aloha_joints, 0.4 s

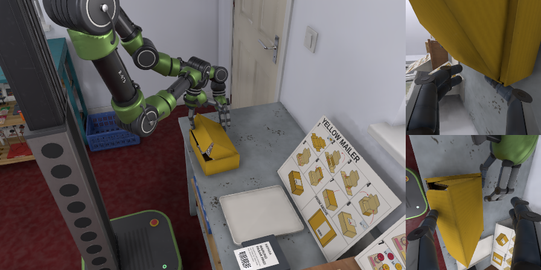R joints -41 9 89 10 -109 42, 449 65 168, 43 0 -90, 90 1 43, 126, tips 0 -74 146, 12 75 147, -12 74 147. L joints 2 20 51 20 -74 -106, 532 78 90, -11 -86 -50, 7 50 -86, 40, tips 0 29 145, 12 -28 147, -12 -28 146. Torso joints 796. Base. Camera 121 -993 977, 21 74 -63, 95 -30 -3
[0.027, 0.341, 0.882, 0.356, -1.291, -1.844, 0.32, 0.000, 0.029, 0.145, 0.012, -0.028, 0.147, -0.012, -0.028, 0.146, -0.707, 0.155, 1.548, 0.166, -1.894, 0.731, 1.00, 0.000, -0.074, 0.146, 0.012, 0.075, 0.147, -0.012, 0.074, 0.147, 0.796, 0.000, 0.000, 0.000]

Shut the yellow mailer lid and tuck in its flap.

[0.026, 0.340, 0.881, 0.357, -1.293, -1.843, 0.32, 0.000, 0.029, 0.145, 0.012, -0.028, 0.147, -0.012, -0.028, 0.146, -0.695, 0.149, 1.531, 0.171, -1.834, 0.841, 0.93, 0.000, -0.071, 0.147, 0.012, 0.074, 0.147, -0.012, 0.074, 0.147, 0.796, 0.000, 0.000, 0.000]
